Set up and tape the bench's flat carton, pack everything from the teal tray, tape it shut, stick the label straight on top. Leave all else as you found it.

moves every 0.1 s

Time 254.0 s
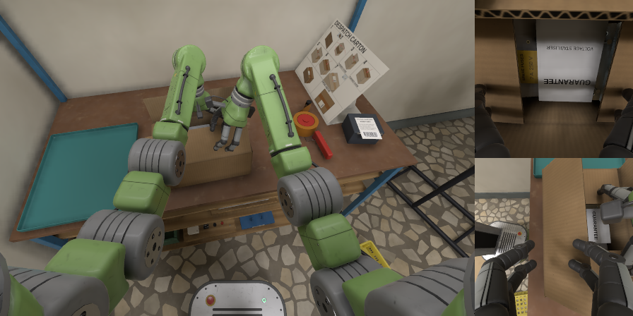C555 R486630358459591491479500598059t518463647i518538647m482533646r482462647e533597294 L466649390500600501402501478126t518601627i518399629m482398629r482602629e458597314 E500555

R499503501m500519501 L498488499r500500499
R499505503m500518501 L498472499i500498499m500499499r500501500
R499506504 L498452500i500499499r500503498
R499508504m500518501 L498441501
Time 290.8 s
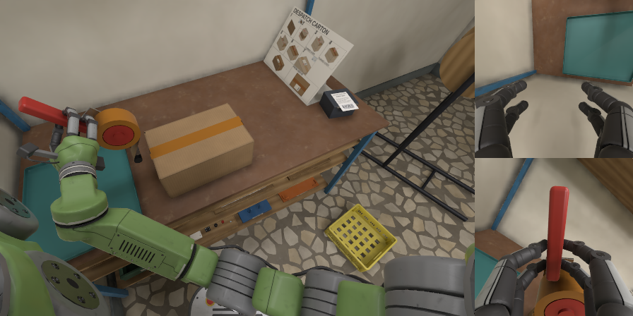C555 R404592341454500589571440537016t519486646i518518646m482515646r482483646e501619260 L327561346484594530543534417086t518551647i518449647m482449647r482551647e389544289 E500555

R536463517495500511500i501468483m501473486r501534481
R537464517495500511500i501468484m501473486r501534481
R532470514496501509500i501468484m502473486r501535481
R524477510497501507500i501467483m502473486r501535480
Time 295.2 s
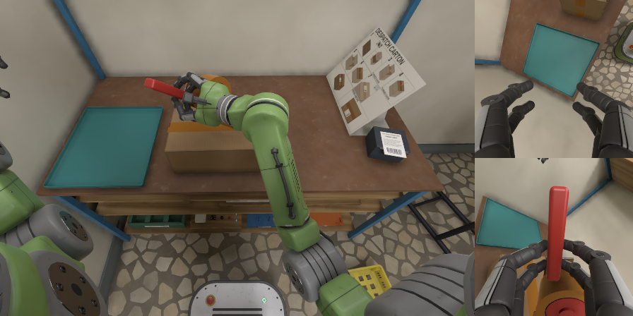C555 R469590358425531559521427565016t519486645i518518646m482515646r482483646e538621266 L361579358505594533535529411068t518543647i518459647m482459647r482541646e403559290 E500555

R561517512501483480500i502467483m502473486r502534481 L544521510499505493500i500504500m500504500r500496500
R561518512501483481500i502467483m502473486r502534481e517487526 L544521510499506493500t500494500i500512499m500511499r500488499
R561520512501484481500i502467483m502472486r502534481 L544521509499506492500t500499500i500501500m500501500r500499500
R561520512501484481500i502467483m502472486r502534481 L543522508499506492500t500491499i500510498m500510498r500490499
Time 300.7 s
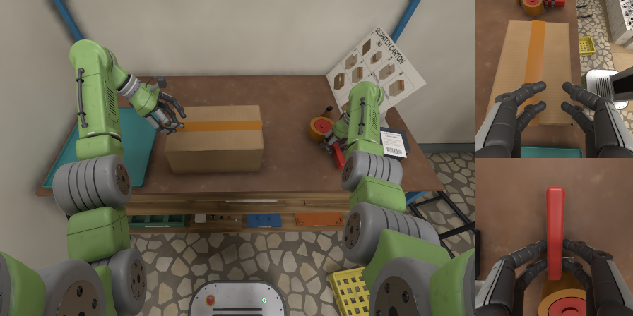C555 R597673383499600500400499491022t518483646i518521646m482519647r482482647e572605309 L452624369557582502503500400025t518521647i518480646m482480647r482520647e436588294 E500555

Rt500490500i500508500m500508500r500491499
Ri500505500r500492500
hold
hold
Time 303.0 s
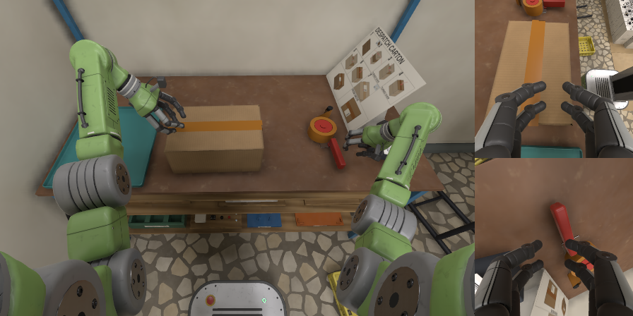C555 R609661373481591538410469529035t518475647i518526646m482525647r482474646e578618288 L452624369557582502503500400025t518521647i518480646m482480647r482520647e436588294 E500555

R518499482515519513500t500501500i500498500m500499500r500501500
R518498483515519513500m500499500r500501500
R518499482515519513500t500501500m500499500r500501500
R517499482515519513500m500499500r500501500
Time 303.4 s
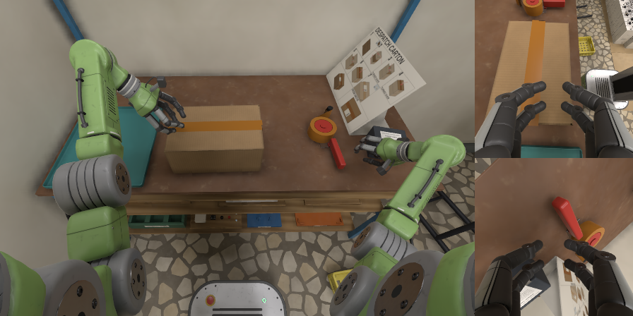C555 R616660367479576561427446543032t518476647i518524646m482524647r482476646e578626274 L452624369557582502503500400025t518521647i518480646m482480647r482520647e436588295 E500555

R517500482515520513500t500501500i500499500m500499500r500502500
R517499483515520513500m500499500r500501500
R516499483516519513500t500501500i500499500m500499500r500501500
R516500483516519512500m500499500
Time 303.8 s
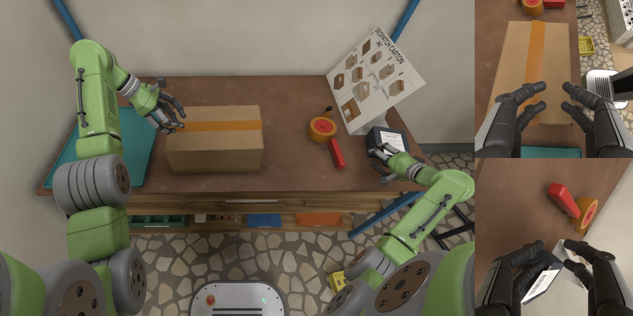C555 R624659360486558580452425546030t518477647i518523646m482523647r482477646e573633263 L452624369557582502503500400025t518521647i518480646m482480647r482520647e436588295 E500555

R516500483515519512500t500501500
R517500483515519512500t500505499i500495499m500494499r500505499
R517499483515520513500t500501500i500499500m500499500r500502500
R516500483515520513500t500504499i500495499m500495499r500505499
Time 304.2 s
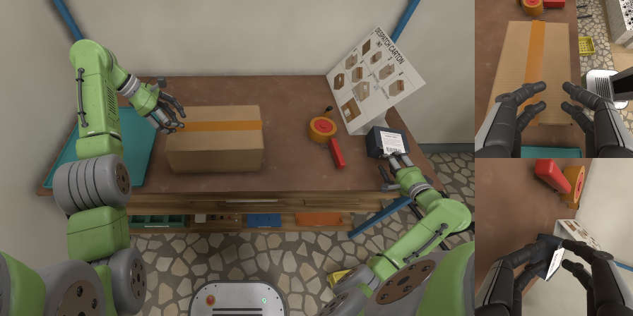C555 R631659354502539592479410538025t518480646i518521646m482520646r482479646e567637255 L452624369557582502503500400025t518521647i518480646m482480647r482520647e436588295 E500555

R515499484516520512500t500499500i500500501m500501500r500500501
R515499484516520512500
R514499486514518512500
R510499490509512508500i500501500r500499500
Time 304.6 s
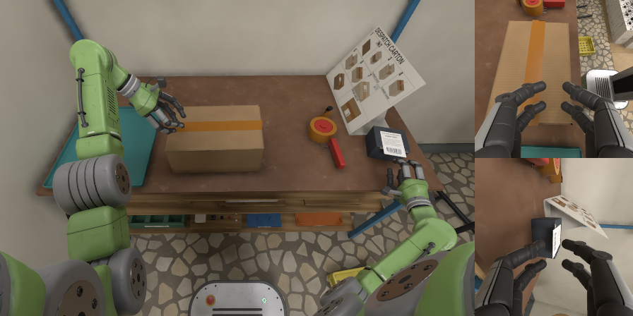C555 R638658349521522595503402522026t518479646i518521647m482521646r482479647e560640249 L452624369557582502503500400025t518521647i518480646m482480647r482520647e436588295 E500555

hold
hold
hold
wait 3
R499500500
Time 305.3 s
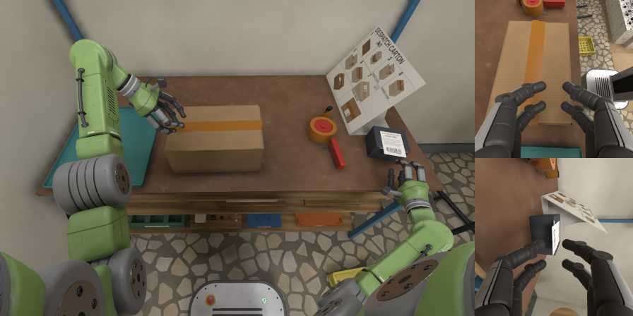C555 R639658348523521595505402520026t518479646i518521647m482521646r482479647e558641248 L452624369557582502503500400025t518521647i518480646m482480647r482520647e436588295 E500555

hold
hold
hold
R504503509505500499500t500501500i500497499m500498500r500503499
R507508519508500498500t500505499i500492498m500493499r500508498
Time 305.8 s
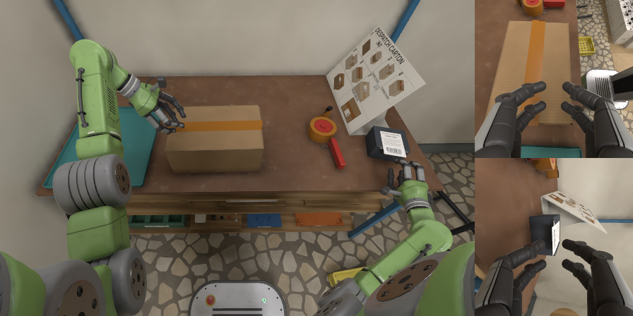C555 R638658349523520595504402520026t518479646i518521647m482521646r482479647e559641249 L452624369557582502503500400025t518521647i518480646m482480647r482520647e436588295 E500555

R509511524510500498500t501500500i500499500m500500501r500501500
R509509523509500498500t500503499i500495499m500496499r500505499
R507506520506500499500t500499501i500503501m500502501r500497501
R505502519502500499500i500502501r500498501
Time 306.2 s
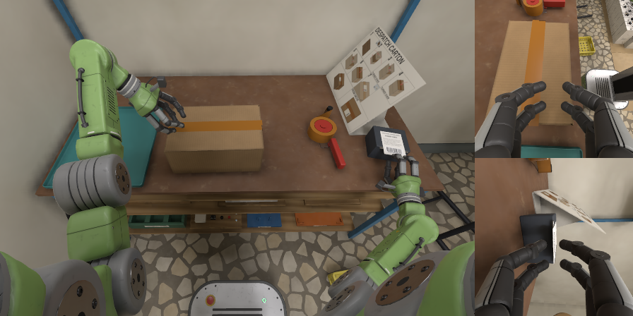C555 R642662359523507597502400506018t519482646i518516646m482517646r482484646e566641255 L452624369557582502503500400025t518521647i518480646m482480647r482520647e436588295 E500555

R504500517
R503499516
R501500510
hold
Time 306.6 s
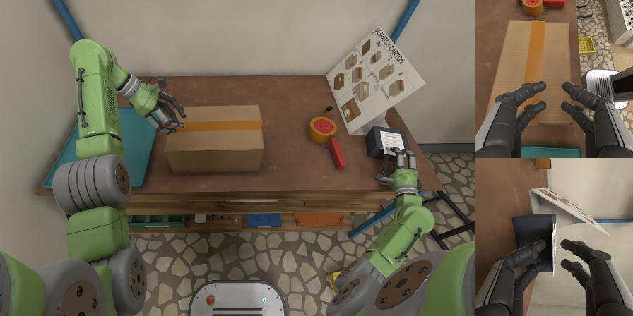C555 R644662366523506597501400506022t518481647i518519647m482519647r482481647e570640259 L452624369557582502503500400025t518521647i518480646m482480647r482520647e436588295 E500555

R500499500
Rt500503500i500497500m500497500r500503500
Rt500506500i500495500m500495500r500505500
Ri500495500m500494500r500505500
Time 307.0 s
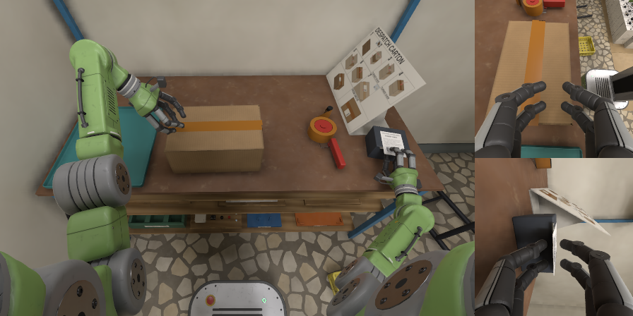C555 R644662366523507597501400506017t518484647i518517647m482517647r482484647e570640259 L452624369557582502503500400025t518521647i518480646m482480647r482520647e436588295 E500555

Rt500506500i500495500m500494500r500505500
Rt500506500i500495500m500494500r500505500
Rt500506500i500495500m500494500r500505500
Rt500506500i500495500m500494500r500505500
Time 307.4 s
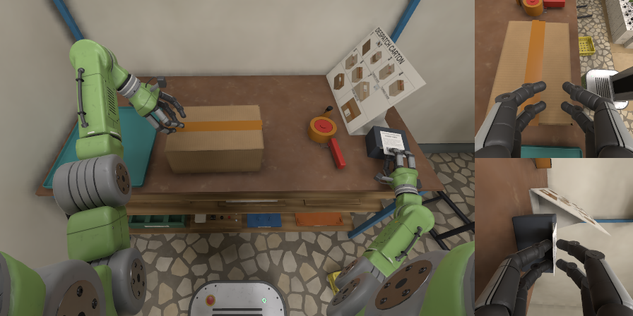C555 R644662366523507597501400506005t518490647i518511647m482511647r482489647e570640259 L452624369557582502503500400025t518521647i518480646m482480647r482520647e436588295 E500555

Rt500505500i500495500m500494500r500505500
R499498498i500495500r500505500
R499495495499500500500t500503498i500495498m500494497r500504498
R498491492498500501500t500507496i500490495m500490494r500509495
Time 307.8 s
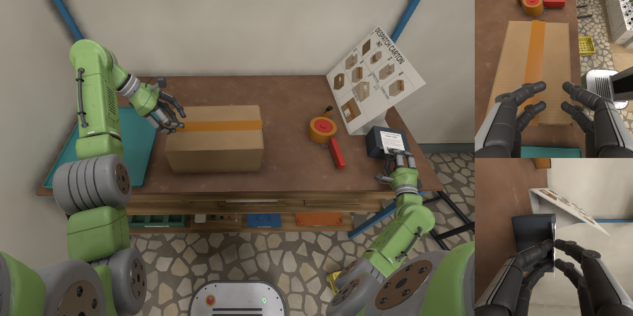C555 R644662366523507597501400507000t519493648i518508648m482507648r482492648e570640259 L452624369557582502503500400025t518521647i518480646m482480647r482520647e436588295 E500555

R497488489497500501500t500509494i500490494m500488493r500512493
R497484490497500501500t500508496m500489495
R498479493497500500500m500490495r500511495
R499474496497500501500
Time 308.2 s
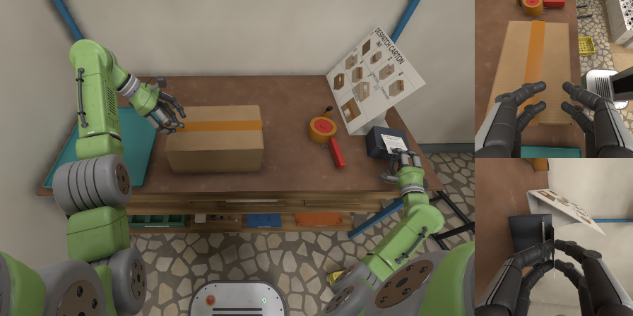C555 R643656363523511597502401511000t518495646i518507646m482506646r482493646e567640256 L452624369557582502503500400025t518521647i518480646m482480647r482520647e436588295 E500555

R500471498496500501500
R500472498496500501500
R499482498
hold
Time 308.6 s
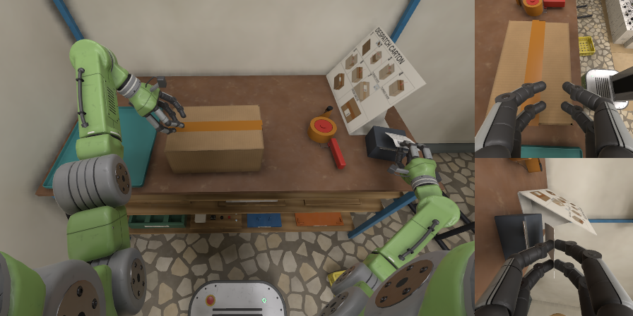C555 R643646362523516596504401516000t518495646i518507646m482506646r482493646e566638255 L452624369557582502503500400025t518521647i518480646m482480647r482520647e436588295 E500555

hold
R500499500
hold
hold
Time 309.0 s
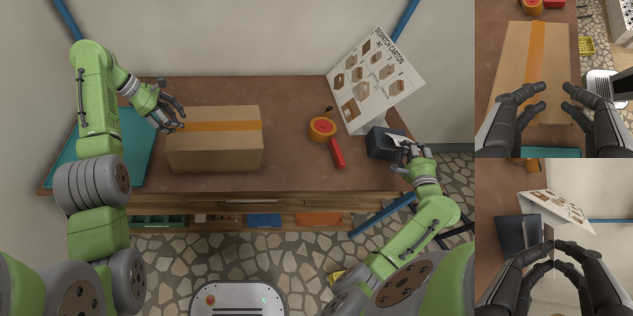C555 R643646362523516596504401516000t518495646i518507646m482506646r482493646e566638256 L452624369557582502503500400025t518521647i518480646m482480647r482520647e436588295 E500555

R489494506499496500500
R476488513499491499500
R462481521499486499500
R452479524498483499500
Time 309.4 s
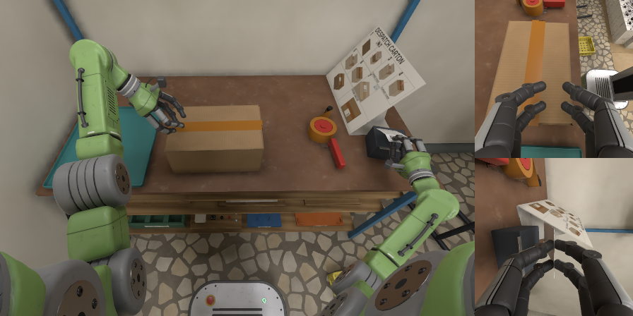C555 R634642367512517598501402517000t518495646i518507646m482506646r482493646e566637257 L452624369557582502503500400025t518521647i518480646m482480647r482520647e436588295 E500555

R446478524498481499500
R442480521498479499500
R441481518499478499500
R440482516499477498500
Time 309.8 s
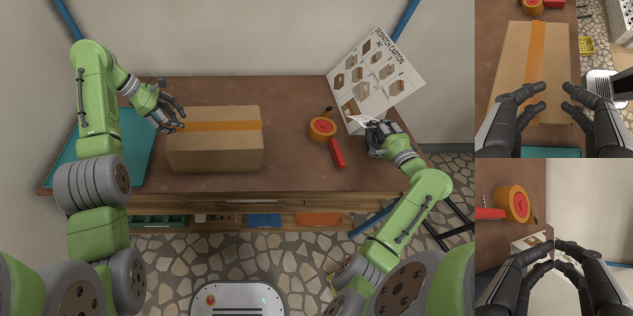C555 R614635375490520597495402520000t518495646i518507646m482506646r482493646e566635261 L452624369557582502503500400025t518521647i518480646m482480647r482520647e436588295 E500555

R439484514498477498500
R438484513498477499500
R437485511498477499500
R437486509498476499500
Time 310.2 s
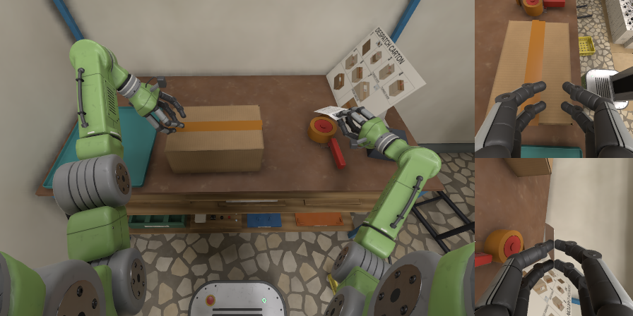C555 R585628382458523588486403519000t518495646i518507646m482506646r482493646e567632266 L452624369557582502503500400025t518521647i518480646m482480647r482520647e436588295 E500555

R437487507498476499500
R436489505498476499500
R436490503498476498500
R435490501498476498500
